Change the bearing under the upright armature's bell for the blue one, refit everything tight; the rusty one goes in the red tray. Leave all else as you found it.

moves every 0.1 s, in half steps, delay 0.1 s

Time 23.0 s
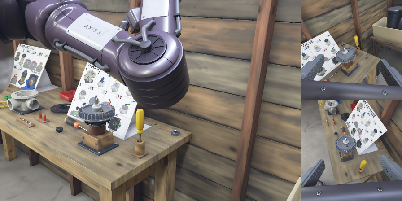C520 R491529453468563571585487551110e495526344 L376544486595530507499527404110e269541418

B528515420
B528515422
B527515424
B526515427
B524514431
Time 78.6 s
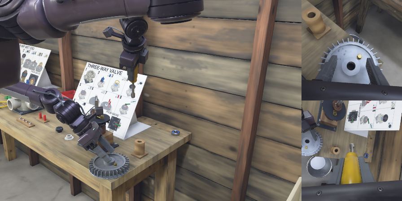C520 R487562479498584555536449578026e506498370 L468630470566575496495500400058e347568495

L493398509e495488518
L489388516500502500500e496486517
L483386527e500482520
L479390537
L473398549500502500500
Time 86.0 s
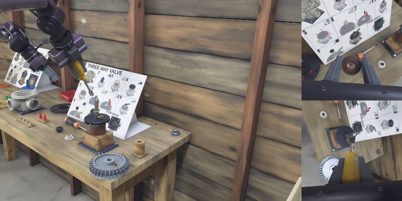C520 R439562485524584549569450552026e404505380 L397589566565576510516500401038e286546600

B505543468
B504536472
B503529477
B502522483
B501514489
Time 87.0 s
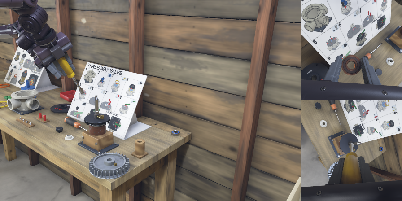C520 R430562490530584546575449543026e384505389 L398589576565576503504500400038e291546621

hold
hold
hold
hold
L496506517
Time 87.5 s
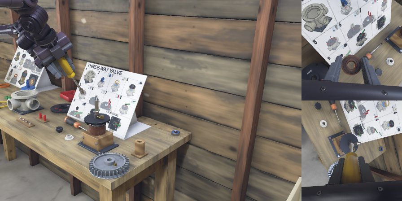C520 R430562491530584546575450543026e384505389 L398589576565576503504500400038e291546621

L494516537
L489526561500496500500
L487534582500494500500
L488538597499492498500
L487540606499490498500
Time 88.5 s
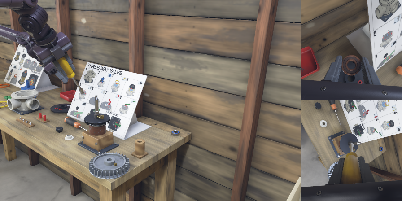C520 R430562491530584546575450543026e384505389 L392608622564576513520500402038e276530624

L486544609502482499500
L485544607502480499500
L486544604500480500500
L488544597500482500500
L488544584500484500500
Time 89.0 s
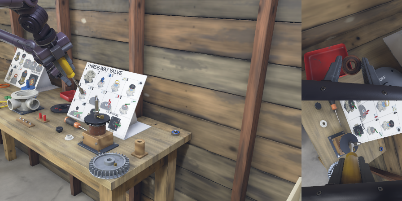C520 R430562491530584546575450543026e384505389 L389621651561576523536500407038e279536623

L491536559502488499500
L493528534502492499500
L497514512
hold
hold
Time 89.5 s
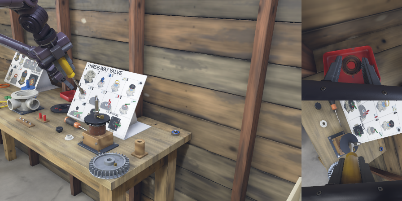C520 R430562491530584546575450543026e384505389 L387629663559575529544500410038e282541622

hold
L497498499
hold
L499508498
L504526498
L507540497
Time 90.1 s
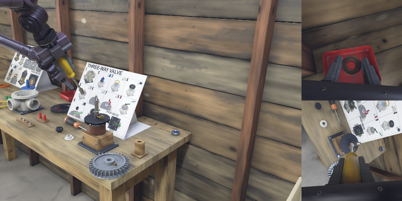C520 R430562491530584546575450543026e384505389 L388632663559576529544500410038e283543621

L506548498500498500500
L503546497
L499534498
L497520499500500500515
L497508499
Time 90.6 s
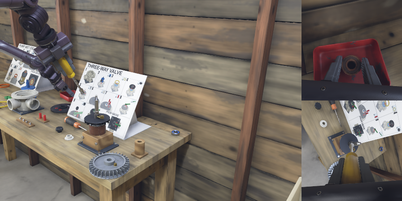C520 R430562491530584546575450543026e384505389 L389642663559576529544500410038e288550618

L497502499
hold
hold
hold
hold
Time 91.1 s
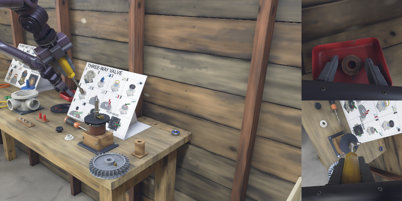C520 R430562491530584546575450543026e384505389 L389643663559576529544500410053e288550618

hold
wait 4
L499498498
L501498497
hold
hold
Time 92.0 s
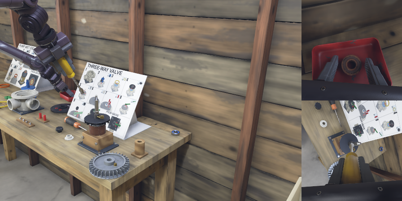C520 R430562491530584546575450543026e384505389 L389643663559576529544500410053e288550618

hold
L497476499
L497450497
L497426493500502500500
L497408484500504500500
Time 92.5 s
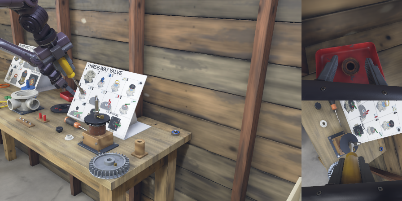C520 R430562491530584546575450543026e384505389 L389633662559576528544500410053e284544620

L495396469500508500500
L494392450500512500500
L493396433500516500500
L493400423500520500500
L490408413498522501500
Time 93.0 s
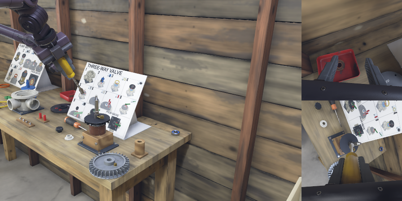C520 R430562491530584546575450543026e384505389 L388605648562576521532500405053e275523626

L489414404498524501500
L489422398498526501500
L487426394500528500500
L488432392500528500500
L487438390498528501500
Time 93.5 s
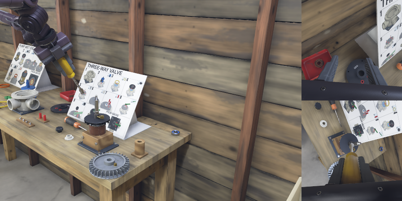C520 R430562491530584546575450543026e384505389 L385585620565576506509500400053e270504625

L485448391498528501500
L487460399500526500500
L491478423500520500500
L493494449498514501500
L495500474
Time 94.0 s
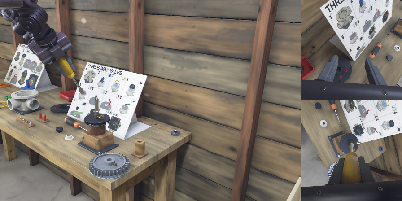C520 R430562491530584546575450543026e384505389 L383576597564577492488500401053e270501625

L497500493500502500500
hold
hold
B501498500
B503493499
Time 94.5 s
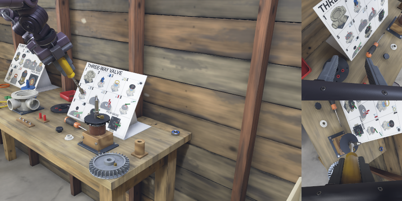C520 R430562491530584546575450543026e385505389 L383576596564577492487500401053e270502625

B506487497
B509479495
B512472494
B514465493
B517460492
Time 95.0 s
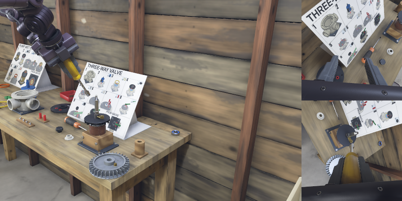C520 R440562480531584545576450542026e393505378 L395576586564577490485500401053e283503616

B519455490
B521450489
B523445489
B525442488
B526439487
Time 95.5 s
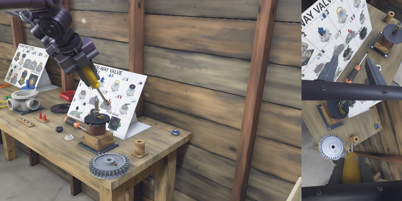C520 R462562453533584544577450539026e410505354 L421576561563577488481500402053e310502596

B527437487
B527436487
B527435487
B527436487
B526437487
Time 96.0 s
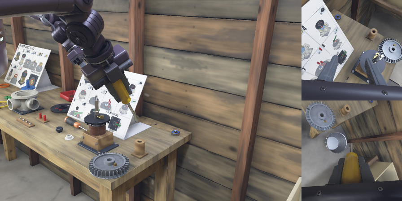C520 R488562419535584542579450535026e431505323 L452576528562577485476500403053e343502570

B525439487
B524442488
B523446488
B521450489
B519455491
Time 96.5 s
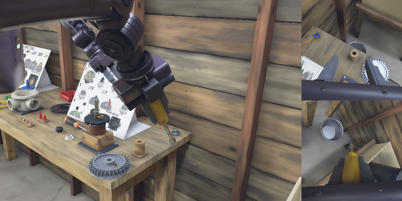C520 R509562387537584541581450531026e447505294 L479576498561577482472500404053e371502545

B517460492
B515466493
L495500504 B512473494
B509480496
B505487497
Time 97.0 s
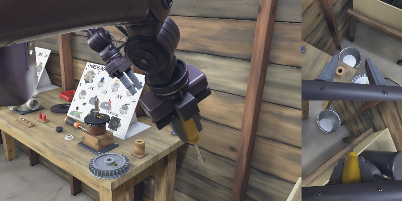C520 R520562369538584540581450529026e456505278 L493576481561577481470500405053e386501530

B502494499
hold
hold
hold
hold
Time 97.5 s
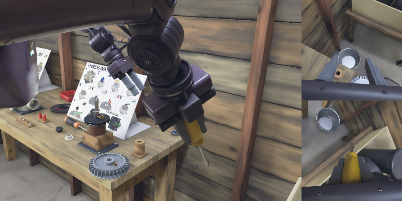C520 R520562368538584539581449529026e457505276 L493576480561577480469500405053e388502529

hold
hold
hold
hold
hold
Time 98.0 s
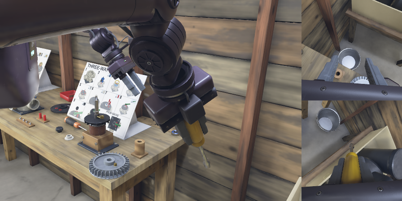C520 R521562368538584540581450529026e457505276 L493576480561577480469500405053e388502529

L511498521500488500503
L530502544499474498500
L548518566499462498500
L561534585501452497500
L566548596500444496503
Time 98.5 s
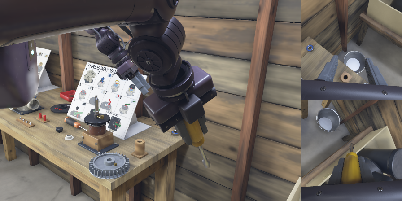C520 R521562368538584540581450529026e457505276 L504580494565576497496500400056e392516530

L564556598500442496500
L563562595501444497500
L560568589503446497500
L557574586503448497500
L551582583503450497500
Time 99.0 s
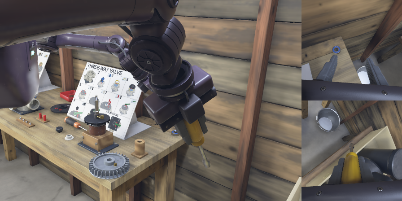C520 R521562368538584540581450529026e457505276 L521598520560574531547499411056e405542523

L548590575503456497500
L542594567504460498500
L530592550504470498500
L519586533504480498500
L509564520501488497500
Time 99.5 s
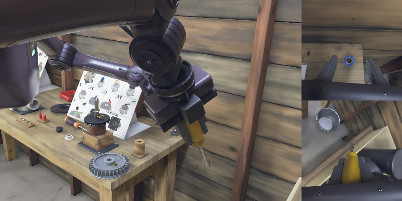C520 R521562368538584540581450529026e457505276 L532624536547573550573500431056e420554513

L501540508
L499518503
L498504501502500499500
hold
hold
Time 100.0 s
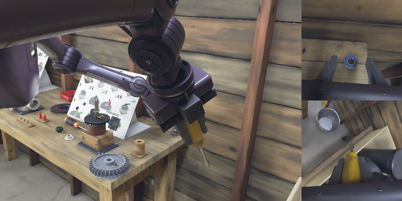C520 R521562368538584540581449529026e457505276 L532630537547572551574500433056e422556511

L505516507
L513534516
L514544518
L513546514
L505542507
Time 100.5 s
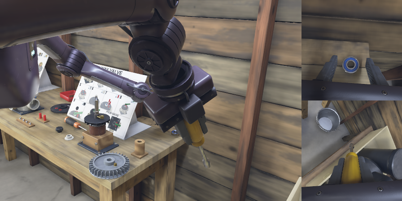C520 R521562368538584540581450529026e457505276 L535639541546572551574500433056e429558507

L499528503500500500460
L496514502500500500460
L497504499500500500460
hold
hold
hold
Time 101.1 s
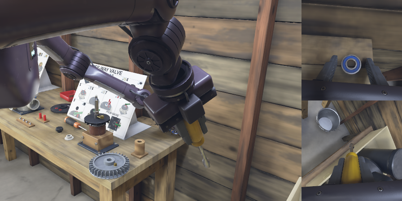C520 R521562368538584540581449529026e457505276 L536644541546572551574500433056e432559504

hold
L497498499500500500460
L497498499500500500490
L497498499500500500490
L498498501500500500490
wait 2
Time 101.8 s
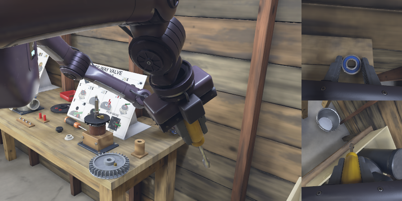C520 R521562368538584540581450529026e457505276 L536644541546572551574500433038e432559504

L497488499
L497472499
L497448497
L494426492499504498500
L490406478499512498500
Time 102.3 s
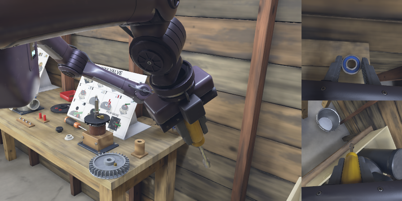C520 R521562368538584540581450529026e457505276 L535633540547572551573500432038e427556509

L487394460500520500500
L482394443500528500500
L478400429500534500500
L474410415500540500500
L473416407500542500500
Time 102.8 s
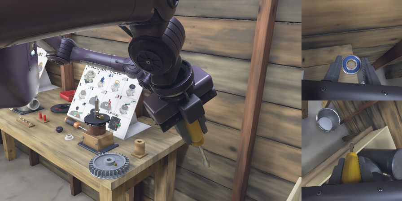C520 R521562368538584540581450529026e457505276 L531606523560572536552500414038e413547520

L470424402498546501500
L469430398498548501500e476474515
L465434393500550500500
L463438390500552500500
L462444388498552501500
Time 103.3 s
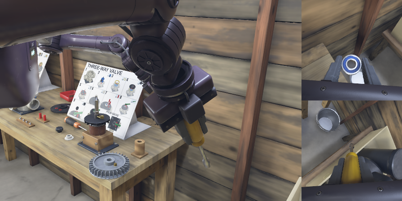C520 R521562368538584540581450529026e457505276 L522587495569572506509500400038e405538525

L461448386498554501500
L460450382500556500500
L458454383500556500500
L458462388498552501500
L459472396498548501500
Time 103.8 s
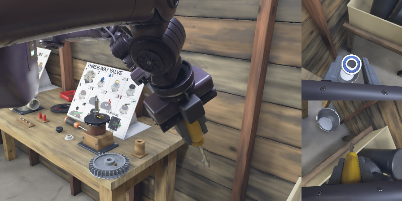C520 R521562368538584540581450529026e457505276 L512575464563572472460500408038e407535526

L469486419500538500500
L480496448500526500500
L486500473498514501500
hold
hold
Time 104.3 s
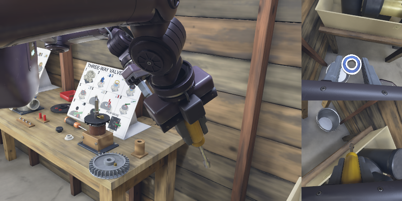C520 R521562368538584540581450529026e457505276 L508574451556572460442500419038e411538525

L498498501
hold
B499502506
B498504516
B497507528
B496509539
